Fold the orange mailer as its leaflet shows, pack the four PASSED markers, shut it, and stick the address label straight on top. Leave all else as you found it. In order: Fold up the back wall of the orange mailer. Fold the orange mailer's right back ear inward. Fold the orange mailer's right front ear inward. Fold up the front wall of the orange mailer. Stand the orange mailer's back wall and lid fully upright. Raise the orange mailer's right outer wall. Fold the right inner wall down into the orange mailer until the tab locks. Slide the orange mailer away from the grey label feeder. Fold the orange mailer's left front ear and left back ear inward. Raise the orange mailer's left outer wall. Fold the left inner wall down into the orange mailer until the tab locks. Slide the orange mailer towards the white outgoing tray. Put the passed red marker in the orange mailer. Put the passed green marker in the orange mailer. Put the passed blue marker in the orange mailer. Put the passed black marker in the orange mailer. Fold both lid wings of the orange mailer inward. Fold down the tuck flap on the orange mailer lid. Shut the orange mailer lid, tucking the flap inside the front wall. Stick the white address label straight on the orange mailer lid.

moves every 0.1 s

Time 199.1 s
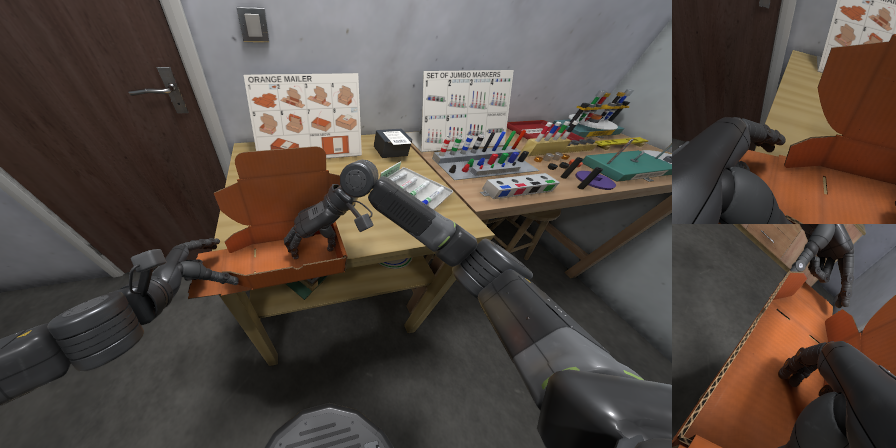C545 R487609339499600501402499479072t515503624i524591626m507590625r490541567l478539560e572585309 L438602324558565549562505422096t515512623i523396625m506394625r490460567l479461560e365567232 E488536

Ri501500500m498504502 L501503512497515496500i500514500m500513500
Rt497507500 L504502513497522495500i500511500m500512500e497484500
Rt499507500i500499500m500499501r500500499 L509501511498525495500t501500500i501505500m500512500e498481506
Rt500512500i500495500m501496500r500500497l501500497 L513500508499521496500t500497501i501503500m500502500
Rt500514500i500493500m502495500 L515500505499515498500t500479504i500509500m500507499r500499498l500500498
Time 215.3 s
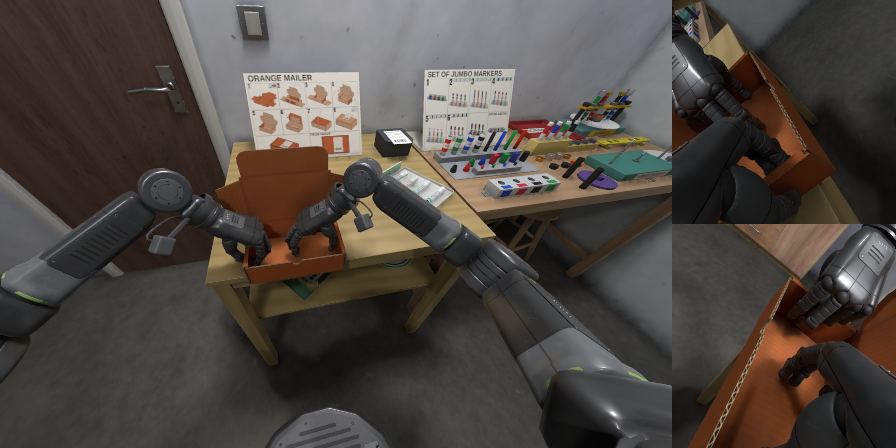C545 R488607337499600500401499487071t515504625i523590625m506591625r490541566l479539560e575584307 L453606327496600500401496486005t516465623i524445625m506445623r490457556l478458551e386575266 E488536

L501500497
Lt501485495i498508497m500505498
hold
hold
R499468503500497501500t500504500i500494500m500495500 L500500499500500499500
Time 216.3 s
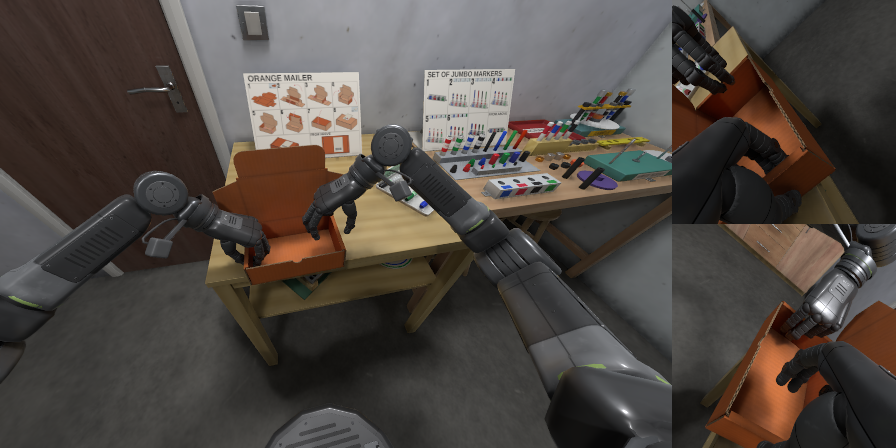C545 R500591337496600499402496479056t515510625i523580625m506582625r490541566l479539560e580577308 L452606326499600500401499484005t516465623i523445625m506446623r490457556l478458551e385576265 E488536

R528511495t500504500i500495500m500495500 L501499499500498499500
R511520497t500504500i500495500m500495500 L500499499500498498500
R500526498t500504500i500495500m500495500 L500499499
R499525499t500504500i500495500m500495500 L499499499501499498500
R499519500t500504500i500496500m500495500
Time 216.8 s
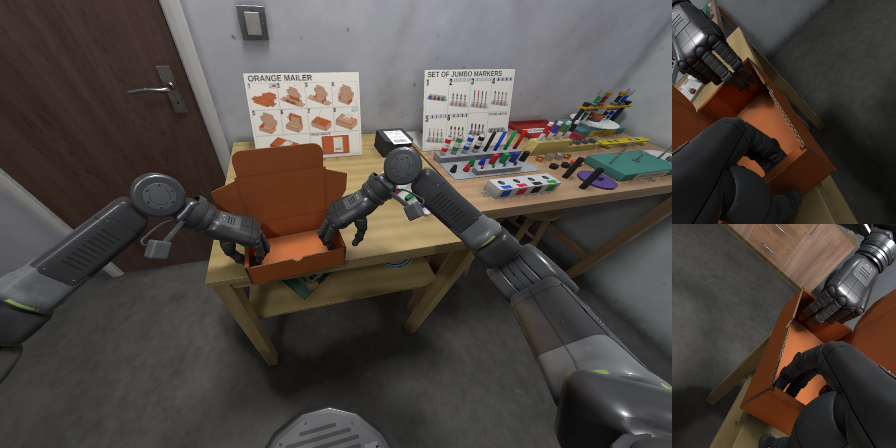C545 R505601336495600499403495477042t515516625i523572625m506574625r490541566l479539560e587582303 L452605326501600501402501482005t516465623i523445625m506446623r490457556l478458551e385576264 E488536

R500512499t500505500i500496500m500495500 L500498498500499498500e497498498
R500507499t500505500i500496500m500495500 L501498498500499498500
R500506499t500505500i500496500m500495500e502500499 L500498499500498498500
Rt500505500i500496500m500495500
R500503499t500505500i500496500m500495500
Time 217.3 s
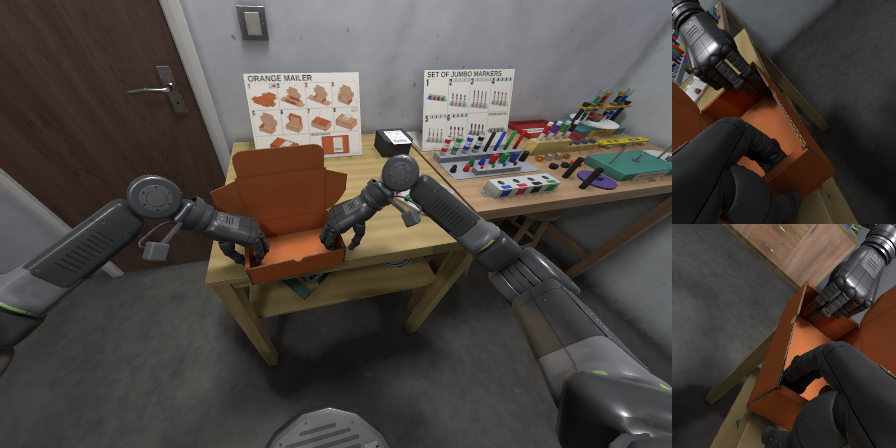C545 R505604336495600500403495477027t515523625i523566625m506566625r490541566l479539560e588583302 L453605326503600501402503480005t516466624i523445625m506446623r490456556l478458551e384576263 E488536

Rt500505500i500496500m500495500
Rt500506500i500496500m500495500
Rt500506500i500495500m500495500
Rt500506500i500495500m500500499
Rt500506500i500495500
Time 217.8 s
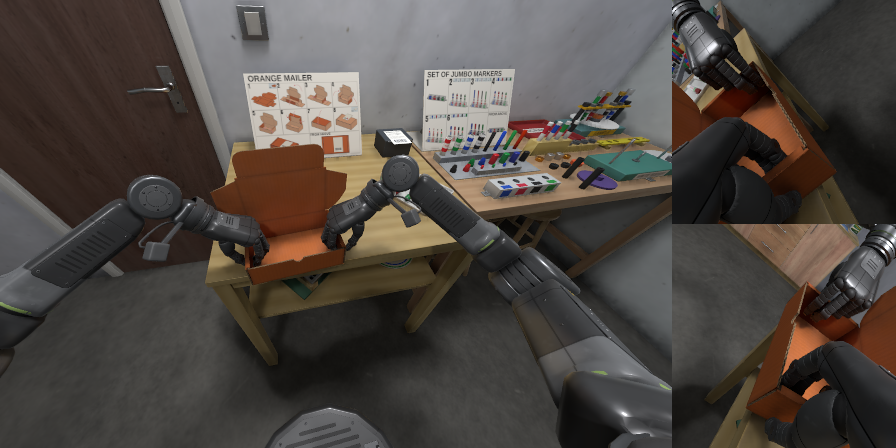C545 R505604336495600500403495477014t515532625i524560626m506562625r490540565l479539560e588583302 L453605326503600501402503480005t516466624i523445625m506446623r490456556l478458551e384576263 E488536

Rt500506500i501500500 L500498499
Rt500506499i500500499
R501502499499500499500t500506499
L499498499
Rt500502500m500501500
Rt500504498i499497499m500498499r499500500l500500499
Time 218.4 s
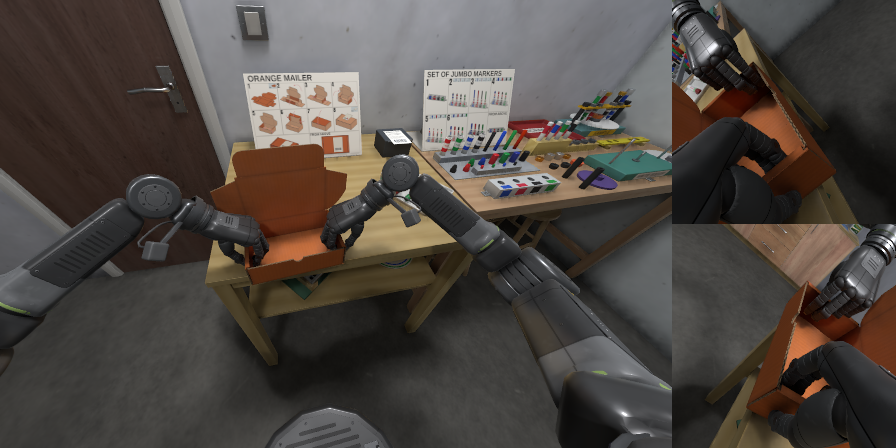C545 R505604336495600500403495477008t515539624i524561625m506563625r490541566l479539560e587583302 L452605326503600501402503480005t516466624i523445625m506446623r490456556l478458551e383576263 E488536

R500501499499499499500t501510496i499494498m500495498r500500497l500500497 L498498502500499499500
R500499499499497499500t501515494i499491497m500492497l501500497 L496496505500496499500
R498497499r500500497 L493496509
R497497499499501500500t501513495r500500497l501501498 L492497510500500500500
R497499499500503500500i498491497l501501498 L493498507500503500500t500485495
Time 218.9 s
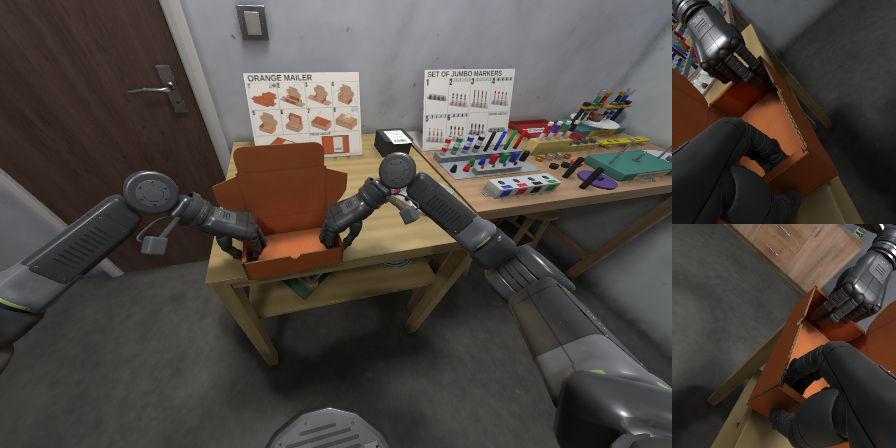C545 R504603336495600499403495475004t516541623i524561625m506561624r490541562l479540556e586583303 L451604329503600501403503478005t515465624i523445625m507445623r490456556l478458551e384575263 E488536

Rt501512495r500500497l500500498 L496498504
Rl500500498
Rr500501497l500500498 L499499499500500499500
hold
Rr500501498l500501498
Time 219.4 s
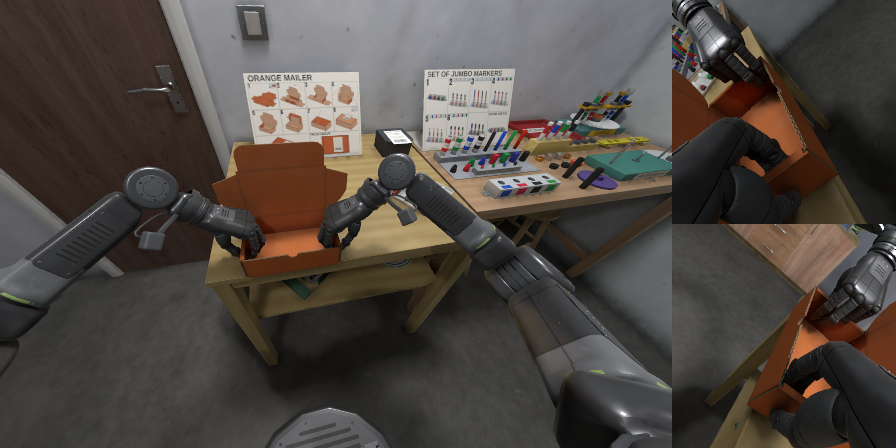C545 R503603336495600499403495477004t516541623i523561625m506561624r490542558l479540553e586583303 L450604330504600501402504480005t515465624i523445625m507445623r490456556l478458551e384575264 E488536

hold
B506493501
Rr499501499l500501499 B516483502
R503500501 Li499507498m499506497 B527470503
B534462503
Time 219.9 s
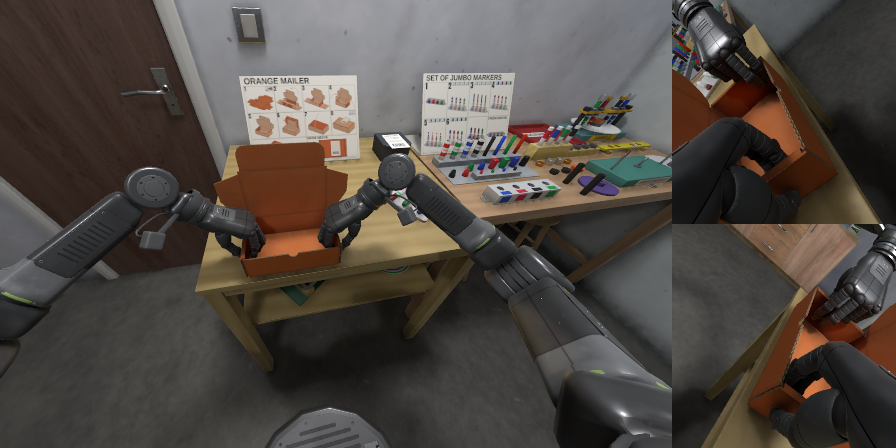C545 R503603337495600499403495477004t516541623i523561625m506561624r490543556l478542551e586583302 L450604331504600501402504480005t515465624i523445625m506445624r490456556l478458551e384575263 E488536

B538457503
B537459503
B532464503
B524474502
B512487501
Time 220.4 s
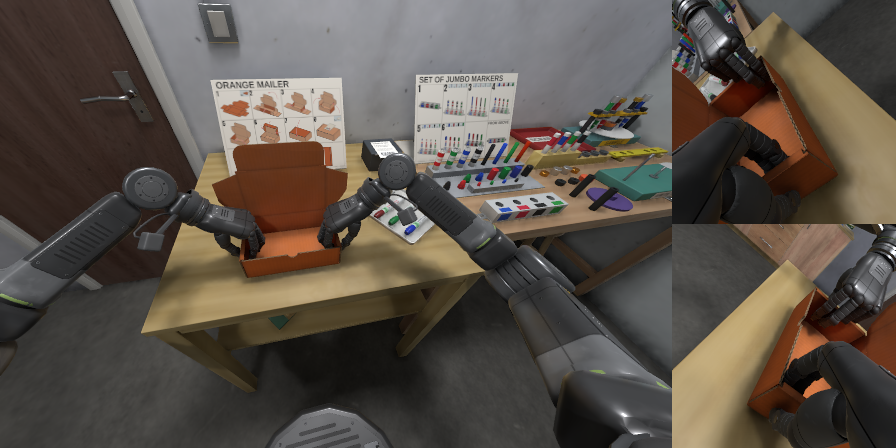C545 R502603335495600499403495477004t516541623i523561625m506561624r490543556l478542551e585583301 L449604329503600501402503480005t515465624i524445625m506445624r490456556l478458551e383575262 E488536

L497498496
Rt500511496
hold
hold
hold
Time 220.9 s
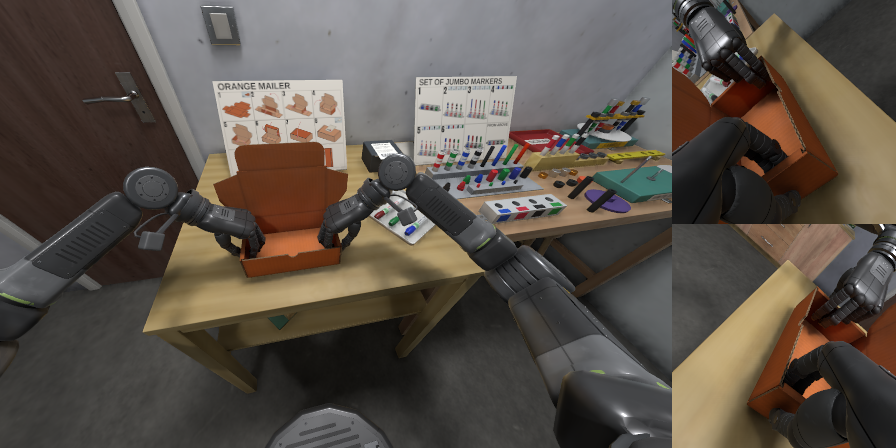C545 R503603336495600499403495477005t516541623i523561625m506561624r490543556l478542551e586583303 L450604330504600501402504480005t515465624i524445625m506445624r490457556l478458551e385575264 E488536

hold
hold
hold
R500500499t500508497i499494498m500496498 L500500499500500500500t501491497i499505498m500505498
R500502499t500502500i500499500m500499500 L500502499t500498500i500501500m500501500
Rt500499500i500501500m500501500 Lt500501500i500499500m500499500
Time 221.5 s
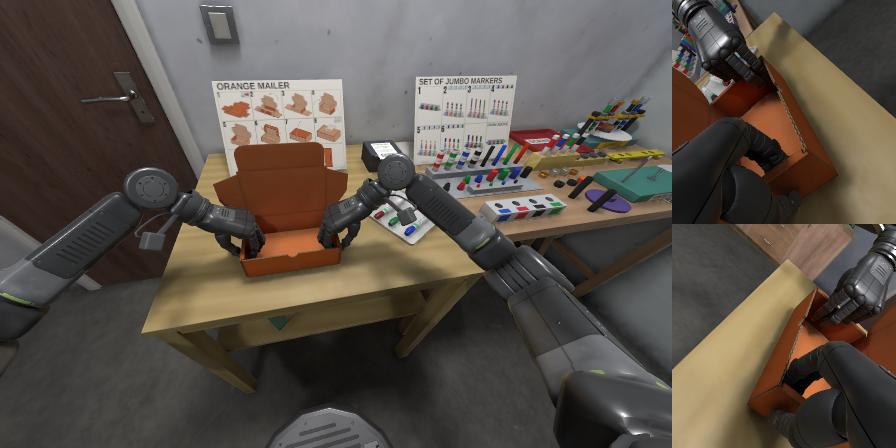C545 R503604336495600499403495477006t516540624i523561625m507561624r490543556l478542551e586583303 L450604330504600502402504480006t515466624i524445625m506445624r490457556l478458551e384575264 E488536

R501499499t500499500i500502500m500502500 L500499499t500501500i500498500m500498500
R501491499t500498500i500502500m500502500 L500491499t500501500i500498500m500498500
R501480498t500498500i500502500m500502500 L501480498t500502500i500498500m500497500
R501462494t500490500i500507500m500506500r500499502l500499501 L502462493t500507500i500491500m500493500r500501502l500501501
R504451492500502500500t500488500i500507500m500508500r501497503l501497503 L502451489500498499500t500505500i500491500m500493501r500502504l501503503
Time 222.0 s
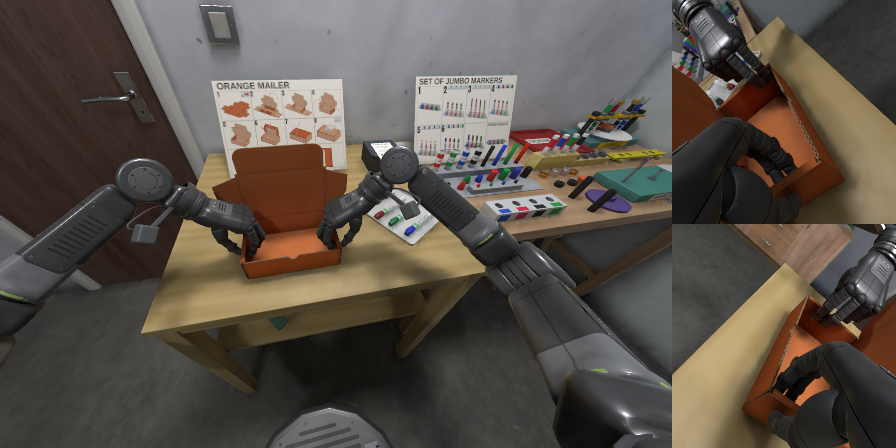C545 R503597335495600499403495477015t516536624i524566625m507566624r490542556l478542551e586581304 L450597329504600501402504480015t514470624i524440626m506440624r490457557l478459551e384572265 E488536

R519461510500512500500t499489501i500504500m500505501r500498506l500499504 L495460492497490493500m500494501r500503505l501502505
R536481534499523499500i500499500m500501501r500499504l500499503 L488479498493481487500r500501506l501501503
R545495549499529499500i500499500m500498500r500500503l501499505 L483492503490475483500m500498500l500500502
R546496553500531499500r500500502l501499504 L483493504490473482500r500500504l500500502e483507473
R546496552500531498500t500499500r500500502l501500504 L483493502491473481500r500500502e483506471
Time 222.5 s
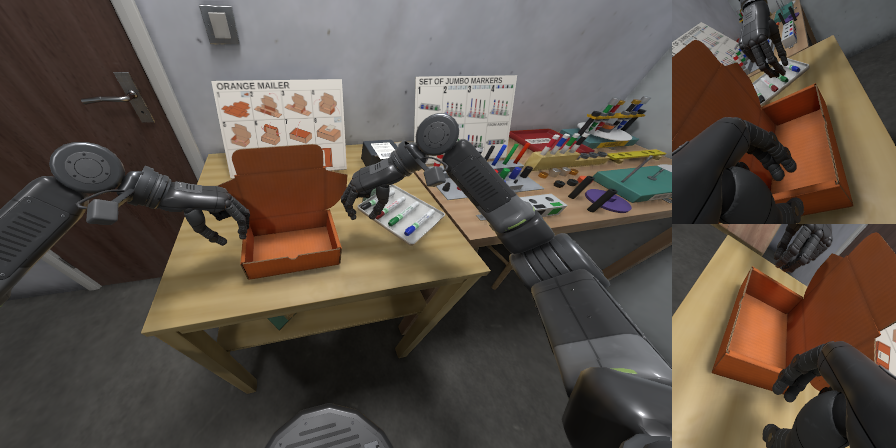C545 R519587351496600500401496514029t515525625i524569625m507569625r490540563l479539558e594574302 L445586328525597495416519450024t514473624i524433626m506433625r490459564l478461556e378572257 E488536

R546495550500531498500r500500502l500500502 L483493501492474482500r500500502l501500502e484505470
R546495551500531498500r500500502 L483493501491474482500l501500502
R546496552500531498500r500500502 L484493501491474482500
R545497552500531498500 L484493501491474482500l500500501
R543496548501529498500 L484494501491473482500l500500501
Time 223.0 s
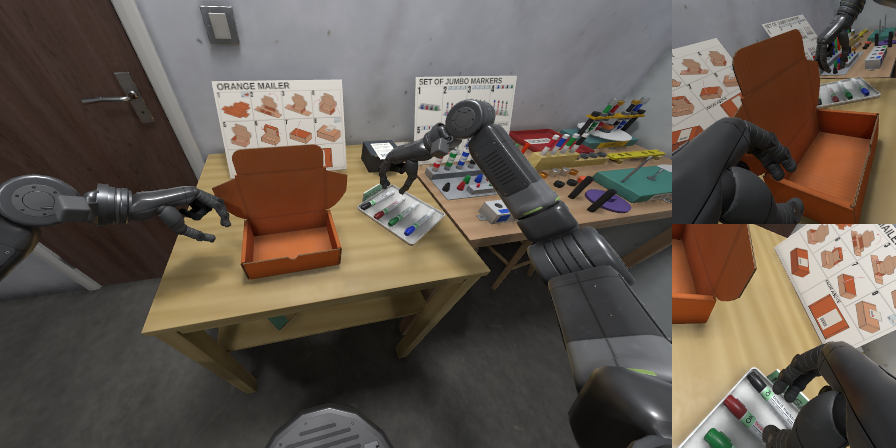C545 R542585377499600499422500562030t515524625i524569625m507569625r490540566l479539560e597568302 L438582330555583499455529416025t514473624i524433626m506433625r490459566l479461559e371574242 E488536

R528497531501519499500 L484493501491473482500
L485494500491474482500
L485494500491474482500
R499499499501500499500 L485494500491474482500
L485493500491474482500
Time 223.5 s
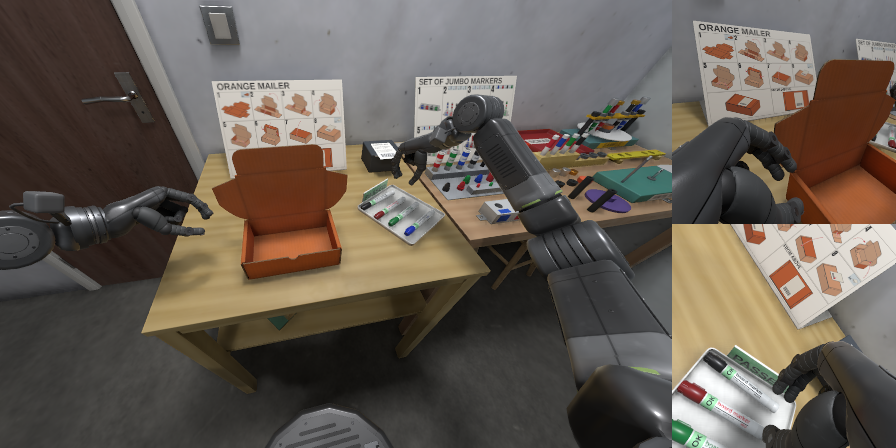C545 R550585385500600500433500574030t515524625i524569625m507569625r490540566l479539560e596567303 L431579331575564518506521402025t514473624i524433626m506433625r490459566l479461560e366570228 E488536

L486493500491474482500
L487493503491476483500
L486493508492478485500
L484493519495486490500
L483494528498493495500e504505520
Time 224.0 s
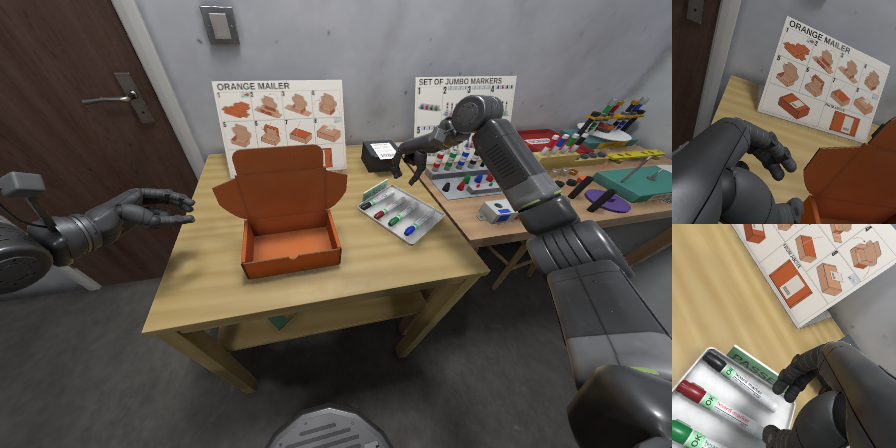C545 R550585385500600500433500574030t515524625i524569625m507569625r490540566l479539560e596567304 L424575336578548540544502410025t514473624i524433626m506433625r490459566l479461560e364568224 E488536

L488496522499497498500
R500499499 L495497509
hold
hold
hold
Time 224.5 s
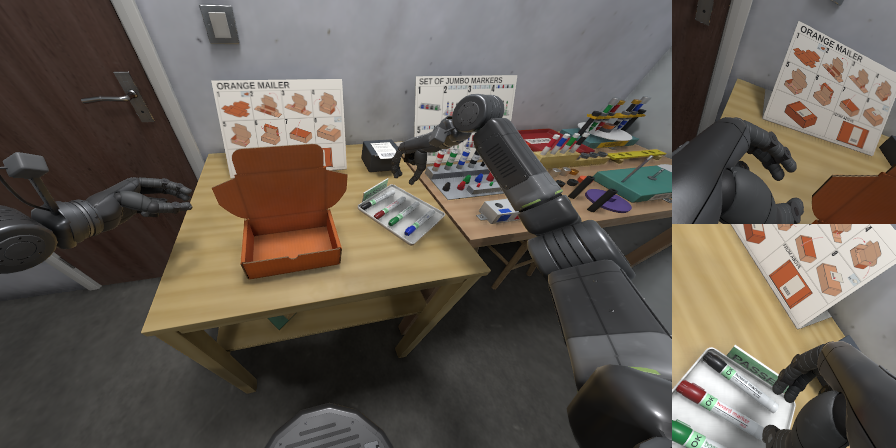C545 R550584385500600500433500574030t515524625i524569625m507569625r490540566l479539560e596566303 L421574341578547541547500412025t514473624i524433626m506433625r490459566l479461560e365569228 E488536

hold
hold
R499499499
hold
hold
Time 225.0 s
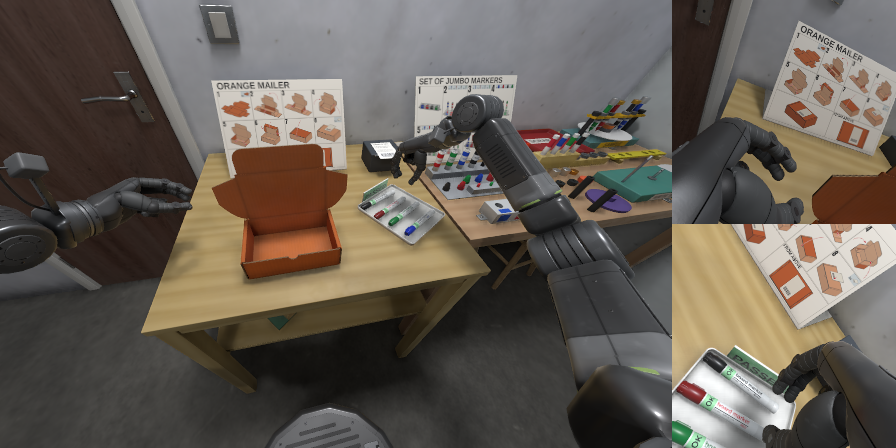C545 R549584385500600500433500574030t515524625i524569625m507569625r490540566l479539560e596567303 L421574341578547541547500412025t514473624i524433626m506433625r490459566l479461560e365569228 E488536

hold
R495513495e504505496
R489528492501500501500
R485537489
R486536490501500502500
